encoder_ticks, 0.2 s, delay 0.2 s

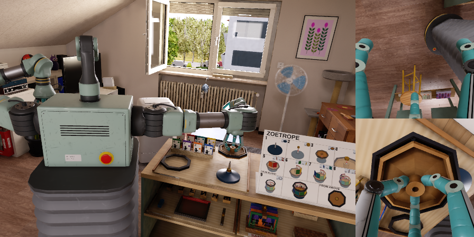R joints 89 86 -95 78 -120 100 -15, 369 -651 990, 0 0 -100, -91 41 0, 25, tips 0 -19 146, 18 11 146, -18 11 146. L joints 101 61 -73 128 -120 136 -70, 355 280 1162, 0 0 -100, 0 -100 0, 142, tips 0 82 147, 71 -41 147, -71 -41 147. Torso joints 437. Base. Camera -808 -203 1588, 93 -11 -34, -10 -99 6
3059,3028,965,2935,683,3189,1875,25,0,-19,146,18,11,146,-18,11,146,3194,2738,1215,3503,680,3595,1253,142,0,82,147,71,-41,147,-71,-41,147,437,0,0,2048

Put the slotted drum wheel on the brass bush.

3142,3226,951,3225,605,3293,1972,10,0,1,135,-6,-4,130,6,-3,130,3190,2737,1218,3501,676,3598,1250,142,0,82,147,71,-41,147,-71,-41,147,437,0,0,2048
